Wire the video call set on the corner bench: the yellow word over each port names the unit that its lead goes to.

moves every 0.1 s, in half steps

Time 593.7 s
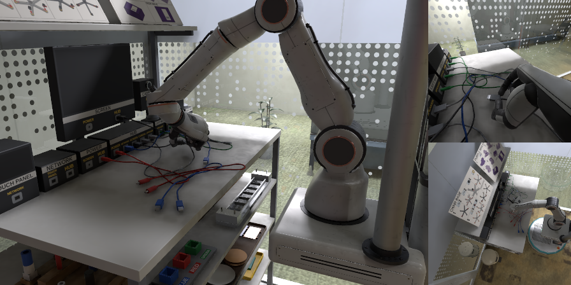C517 R472599559474581552589500545004t525549654i526583656m509564589r486560580l469560572e538489474

R502468500500498500500
R502446504498494500500
R505434510498490500500
R508434526500488502500t501506498i501494497r500502500
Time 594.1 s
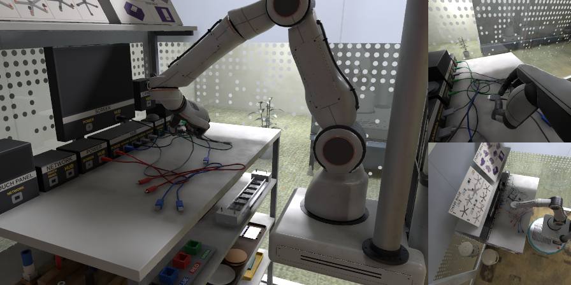C517 R472587560471582550587500550004t525549654i526583656m509564589r486560579l469560572e544486472

R513448545500486502500t501505498
R515462565500484502500
R515472573500482502500t501506498
R517478573500482502500t501507498i501493497
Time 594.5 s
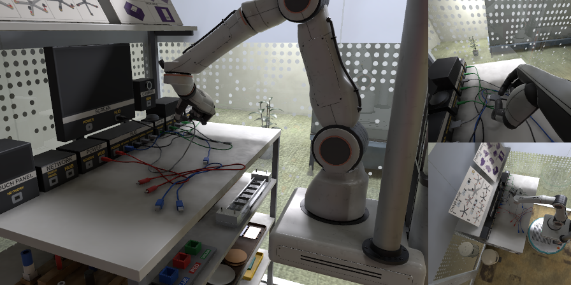C517 R474580574464582545579502561004t525549654i526583656m509564589r486562580l469560572e552484472

R517478573500482502500t501508497i501492496
R517478573500482502500t501510496i501490495
R515478575498480502500t502511495i502489494
R505476568500480502500t501512495i502488494
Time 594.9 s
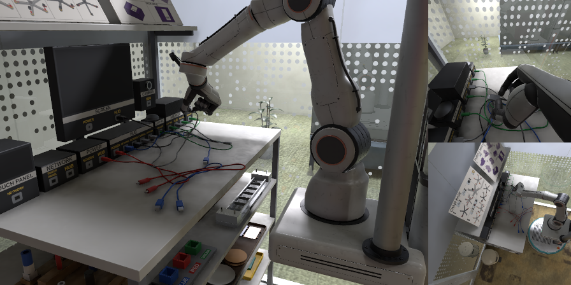C517 R477575590457582538570503572003t525549654i526582656m509564589r486562580l469560572e556483475

R484474555500482502500
R460476529500482502500t501513495i502487494
R444480496500482500500
R434484472500484502500
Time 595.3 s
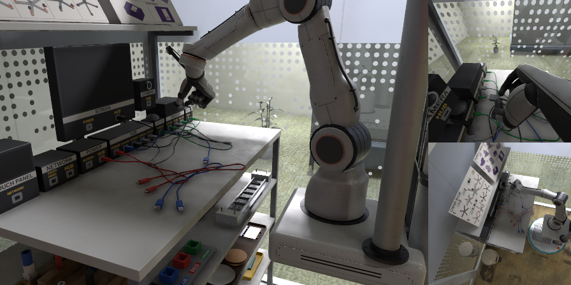C517 R468570593452582531559504580003t525549655i525582657m509564589r486562580l469560572e554484478

R431486465500486502500t501511495i502489494r500500499
R432488475500488502500t502512494i503488493
R429490489500490502500t502513494i503487493
R434494503500492502500
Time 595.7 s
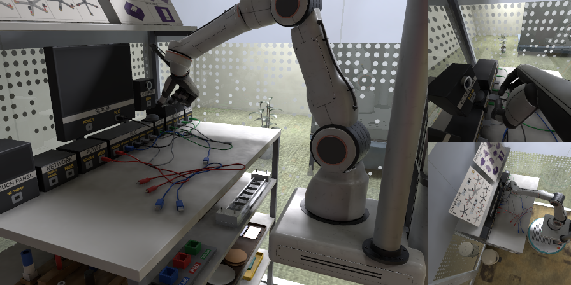C517 R454568589449582527553505585003t526549654i526582657m509564589r486561579l469560572e549486480

R451498511
R469498512
hold
hold
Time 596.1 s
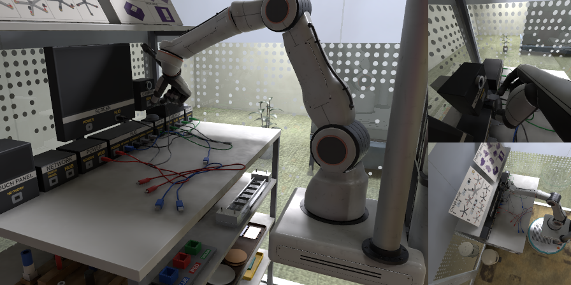C517 R446569591449582526552505585003t526549654i527582657m509564589r486561579l469560572e544489483

R502496500500500500500t501509496i501491495
R502498500t500505498i500494497m500500499
hold
hold
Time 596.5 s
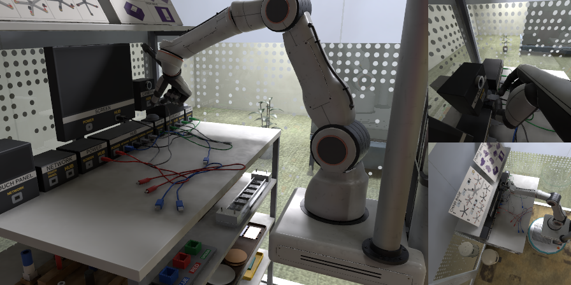C517 R446569591449582526552505585003t526549655i526582657m509564588r486561579l469560572e544489483

hold
R500496498
hold
hold
hold
